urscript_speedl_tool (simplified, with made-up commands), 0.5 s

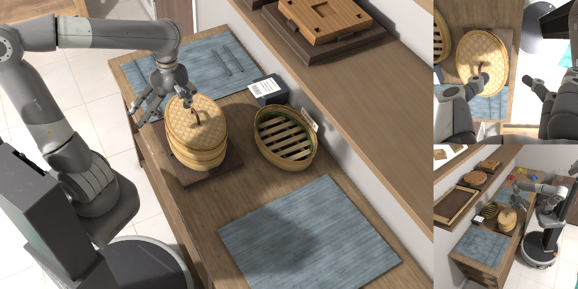R -143 1010 926, 0 100 -1, -90 0 -43, 69, tips 0 -47 176, 30 122 160, 0 45 178, -30 124 157. Base. Camera 2134, 0 79 61, 100 0 0

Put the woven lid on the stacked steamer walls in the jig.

halt
